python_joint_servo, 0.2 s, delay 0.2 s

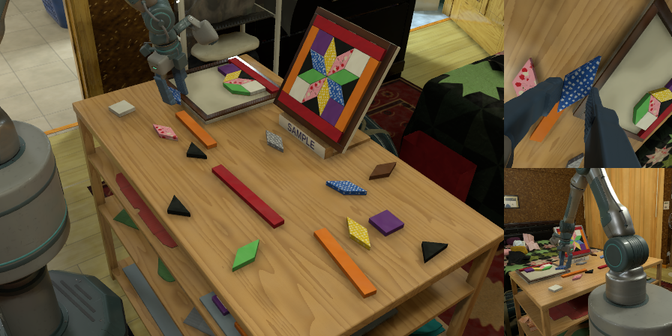R joints 18 24 119 14 24 56, 528 -138 85, 25 2 -97, 97 6 25, 38. Torso joints 79. Base. Camera -348 -1160 840, 60 52 -61, 66 -75 2
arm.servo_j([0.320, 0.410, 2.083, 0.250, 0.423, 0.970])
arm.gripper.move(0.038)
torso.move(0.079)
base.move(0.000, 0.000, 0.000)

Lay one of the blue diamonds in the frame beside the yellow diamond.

arm.servo_j([0.199, 0.590, 1.782, 0.070, 0.484, 1.417])
arm.gripper.move(0.034)
